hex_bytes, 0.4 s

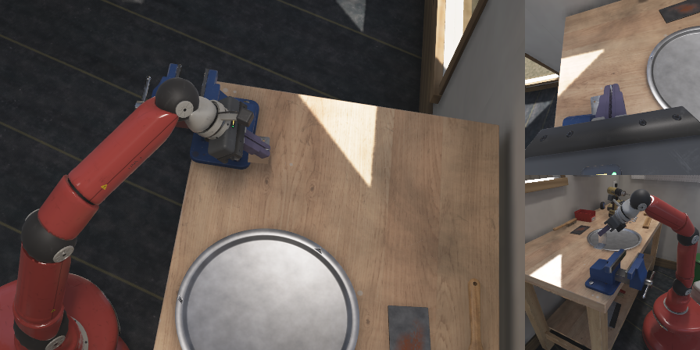R 107 1400 795, 72 69 -4, -7 3 -100, 2. Camera 2435, 7 88 47, 100 -8 0

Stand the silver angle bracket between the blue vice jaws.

7015FA3FF8167E3812FF5
